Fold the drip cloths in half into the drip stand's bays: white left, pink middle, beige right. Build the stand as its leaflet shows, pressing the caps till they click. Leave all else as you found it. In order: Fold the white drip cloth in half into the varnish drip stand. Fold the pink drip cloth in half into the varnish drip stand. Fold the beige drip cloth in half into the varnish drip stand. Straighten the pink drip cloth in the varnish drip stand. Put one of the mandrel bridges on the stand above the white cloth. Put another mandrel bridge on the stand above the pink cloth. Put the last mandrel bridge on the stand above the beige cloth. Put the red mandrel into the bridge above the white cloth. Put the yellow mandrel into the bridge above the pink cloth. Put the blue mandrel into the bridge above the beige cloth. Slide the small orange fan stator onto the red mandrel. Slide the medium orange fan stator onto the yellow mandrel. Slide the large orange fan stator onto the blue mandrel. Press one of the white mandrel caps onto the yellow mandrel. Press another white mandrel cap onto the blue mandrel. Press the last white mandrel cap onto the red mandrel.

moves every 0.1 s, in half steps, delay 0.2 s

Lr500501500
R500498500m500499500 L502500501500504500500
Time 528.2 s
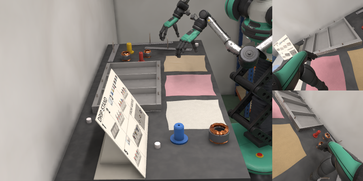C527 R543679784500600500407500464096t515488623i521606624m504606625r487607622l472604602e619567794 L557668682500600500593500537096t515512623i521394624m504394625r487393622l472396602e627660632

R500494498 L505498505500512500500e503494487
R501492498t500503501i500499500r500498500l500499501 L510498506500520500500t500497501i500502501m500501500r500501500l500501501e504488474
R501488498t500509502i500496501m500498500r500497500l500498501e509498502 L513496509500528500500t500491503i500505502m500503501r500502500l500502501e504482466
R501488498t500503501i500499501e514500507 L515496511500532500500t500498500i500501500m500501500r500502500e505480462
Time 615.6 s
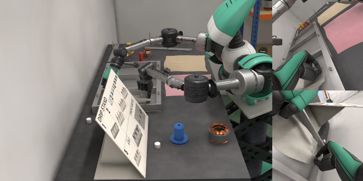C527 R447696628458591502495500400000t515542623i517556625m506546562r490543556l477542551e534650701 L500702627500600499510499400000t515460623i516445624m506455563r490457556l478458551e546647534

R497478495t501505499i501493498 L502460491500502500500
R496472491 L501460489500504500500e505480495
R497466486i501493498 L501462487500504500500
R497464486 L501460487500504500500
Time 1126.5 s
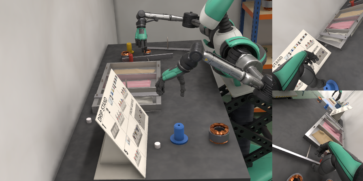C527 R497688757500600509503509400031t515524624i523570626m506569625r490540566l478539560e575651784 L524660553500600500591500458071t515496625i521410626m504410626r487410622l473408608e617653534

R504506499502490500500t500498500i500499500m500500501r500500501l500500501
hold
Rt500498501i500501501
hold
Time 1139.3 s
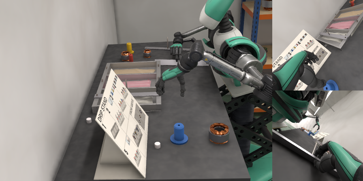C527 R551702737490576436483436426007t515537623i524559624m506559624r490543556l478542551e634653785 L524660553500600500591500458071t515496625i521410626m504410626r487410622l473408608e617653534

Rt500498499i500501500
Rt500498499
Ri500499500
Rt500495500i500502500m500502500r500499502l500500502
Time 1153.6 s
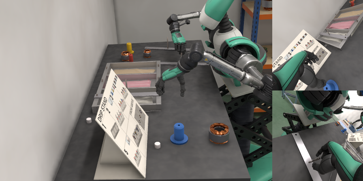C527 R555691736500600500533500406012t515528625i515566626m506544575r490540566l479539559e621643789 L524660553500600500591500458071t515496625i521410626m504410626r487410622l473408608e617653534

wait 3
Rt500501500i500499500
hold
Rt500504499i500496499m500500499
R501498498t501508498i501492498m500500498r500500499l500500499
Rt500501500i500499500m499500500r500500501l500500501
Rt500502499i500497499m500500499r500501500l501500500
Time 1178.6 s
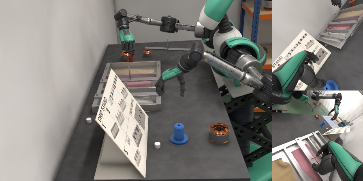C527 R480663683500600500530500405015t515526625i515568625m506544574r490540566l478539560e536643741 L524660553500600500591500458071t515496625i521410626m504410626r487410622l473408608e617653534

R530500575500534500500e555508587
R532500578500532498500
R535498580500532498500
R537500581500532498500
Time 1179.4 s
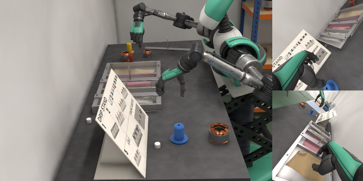C527 R494664718499600500478500402015t515526625i515568625m506544574r490540566l478539560e564649778 L524660553500600500591500458071t515496625i521410626m504410626r487410622l473408608e617653534

R539500579500530498500
R539500579500530500500
R539500581500530500500
R539500581500530500500
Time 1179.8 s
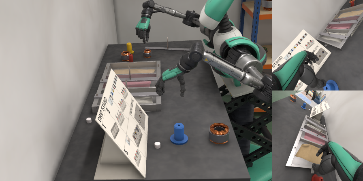C527 R501664733500600499459499409015t515526625i515568625m506544574r490540566l478539560e577649785 L524660553500600500591500458071t515496625i521410626m504410626r487410622l473408608e617653534

R539502579500528498500
R541504578500526498500
R541506578500524500500
R541508578502524500500
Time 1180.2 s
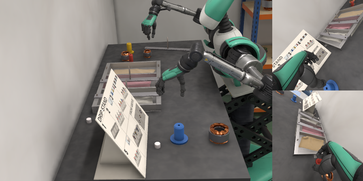C527 R510664750499600499440499420015t515526625i515568625m506544574r490540566l478539560e595648790 L524660553500600500591500458071t515496625i521410626m504410626r487410622l473408608e617653534

R541510578501524498500e565500498
R543510578500524498500e561504495
R543512578500524500500
R542514576500524500500
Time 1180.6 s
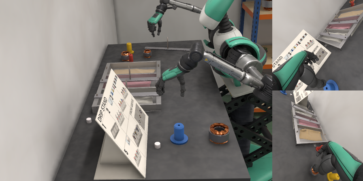C527 R519666767500600499426499432015t515526625i515568625m506544574r490540566l478539560e611646790 L524660553500600500591500458071t515496625i521410626m504410626r487410622l473408608e617653534

R542516576500524500500
R540516576500524500500
R541520578501524498500
R540520576501526498500
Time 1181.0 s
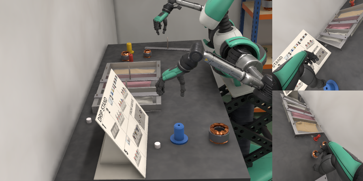C527 R528669784499600499415499447015t515526625i515568625m506544574r490540566l478539560e624646788 L524660553500600500591500458071t515496625i521410626m504410626r487410622l473408608e617653534

R538526575500524500500
R537530571500522500500
R529528557500518500500
R521520540502514500500e515508494
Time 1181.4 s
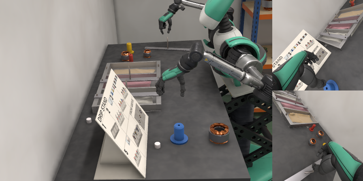C527 R536675801500600499407499463015t515526625i515568625m506544574r490540566l478539560e633646785 L524660553500600500591500458071t515496625i521410626m504410626r487410622l473408608e617653534

R512510522
hold
R500500500
hold
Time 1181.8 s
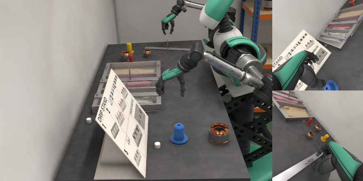C527 R540678808500600499404500471015t515526625i515568625m506544574r490540566l478539560e637647784 L524660553500600500591500458071t515496625i521410626m504410626r487410622l473408608e617653534

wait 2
R500504498
R497508497t500502500
R497512497t500501500
R497516497t500501500
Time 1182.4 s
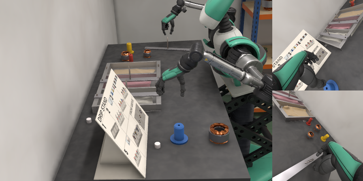C527 R540679808500600500404500471015t515526625i515568625m506544574r490540566l478539560e637647784 L524660553500600500591500458071t515496625i521410626m504410626r487410622l473408608e617653534

R498520499i500499500
R498520499i500499500
R498520499
R498518499
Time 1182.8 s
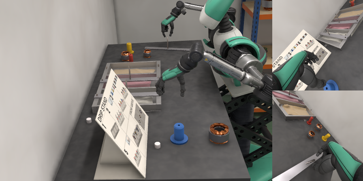C527 R539683807500600500404500471014t515527625i515567625m506544574r490540566l478539560e637647783 L524660553500600500591500458071t515496625i521410626m504410626r487410622l473408608e617653534

R500518498
R500520500
R500520500
R500518500
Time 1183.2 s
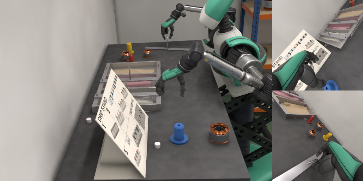C527 R539688807500600500404500471013t515527625i515567625m506544574r490540566l478539560e637647783 L524660553500600500591500458071t515496625i521410626m504410626r487410622l473408608e617653534

R500514500502500500500
R500510500
hold
hold
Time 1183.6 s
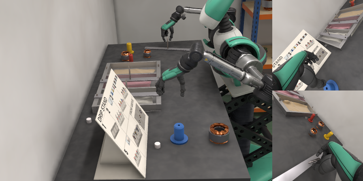C527 R538691807500600500404500471013t515527625i515567625m506544574r490540566l478539560e637647783 L524660553500600500591500458071t515496625i521410626m504410626r487410622l473408608e617653534

hold
Rt500503500i500498500
R502500501t501507499i501494499m500500499r500500499l500500499
Rt500501500i500499500m500500501r500501500l501500500
Rt500504499i500496499m499500500r500500499
Rt499500500i499500500m500500501r500500501
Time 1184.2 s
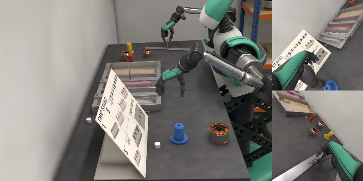C527 R539691807500600501404500471007t516531624i516563625m506544573r490540566l478539559e638647783 L524660553500600500591500458071t515496625i521410626m504410626r487410622l473408608e617653534

Rt500501500i500499500
Rt500504499i500496499m500500499r500500499l500500499
Rt500501500i500500501m499500500r500500499l500499500
Rt500501500i500499500
Rt501505499i501495499m500500499r500500499l500500499
Rt500499500i500498499m501500500r500500501l500501500
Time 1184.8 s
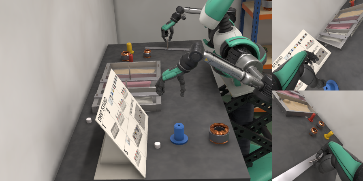C527 R539691807500600501404500471004t515533624i515562625m506543574r490540565l479539559e638647783 L524660553500600500591500458071t515496625i521410626m504410626r487410622l473408608e617653534

Rt500503499i500496499m500500499r500500499l500501499
Rt499497501i499503501m500500501r500500501l500500501
Rt500502500i500499500r499500500l500499500
Rt501506498i501495498m500500497r500501498l500500498
Rt500499501i500501501m500500501r500500501l500500501
Rt500501500i500501500m500500501r500500501l500500501
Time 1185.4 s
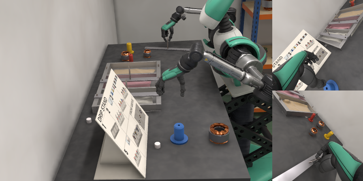C527 R539691807500600501404500471001t515535624i516559624m506543574r490540565l479539559e638647783 L524660553500600500591500458071t515496625i521410626m504410626r487410622l473408608e617653534

Rt500505499i500497499m500500499r500500499l501500499
Rt501511497i502490497m500500497r500500497
Rm500500497r500500497l501501497
Ri501493498m500500497r500500497l501500497
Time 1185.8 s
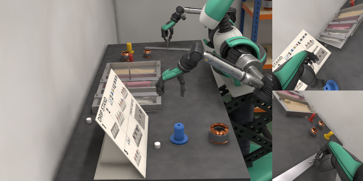C527 R539691807500600501404500471000t515537623i516556624m506543572r490540564l479539558e638647783 L524660553500600500591500458071t515496625i521410626m504410626r487410622l473408608e617653534

Rt501509497i501492497m500500497r500500497l501500498
Rm500500497r500500497l500500498
Rt501510497m500500497r500500497l500500498
Rm500500497l500500498
